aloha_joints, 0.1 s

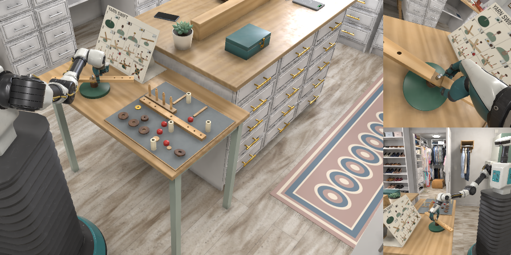R joints 48 -9 44 4 -55 -12, 678 -96 872, -1 6 -100, 96 28 1, 26, tips 15 27 124, 23 68 125, 7 68 125, -10 43 56, -22 42 51. Torso joints 407. Base. Camera -844 -884 2088, 71 14 -69, 21 -98 2
[0.839, -0.161, 0.760, 0.076, -0.963, -0.206, 0.27, 0.015, 0.027, 0.124, 0.023, 0.068, 0.125, 0.007, 0.068, 0.125, -0.010, 0.043, 0.056, -0.022, 0.042, 0.051, 0.407, 0.000, 0.000, 0.000]

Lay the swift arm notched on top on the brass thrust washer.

[0.836, -0.161, 0.762, 0.076, -0.964, -0.205, 0.12, 0.016, 0.042, 0.120, 0.023, 0.060, 0.123, 0.007, 0.061, 0.123, -0.011, 0.042, 0.056, -0.021, 0.041, 0.051, 0.407, 0.000, 0.000, 0.000]
